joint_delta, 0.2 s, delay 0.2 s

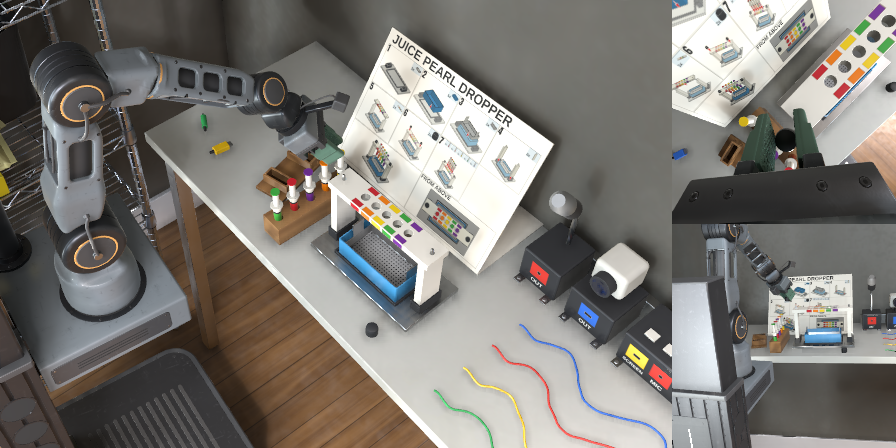R joints 3 2 122 138 -25 61, 512 -76 228, 56 -31 -77, -49 -87 -1, 23. Torso joints 517. Base. Camera -122 -1059 1471, 34 52 -78, 84 -55 0

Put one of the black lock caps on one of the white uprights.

R548541474498536471477 B500500500
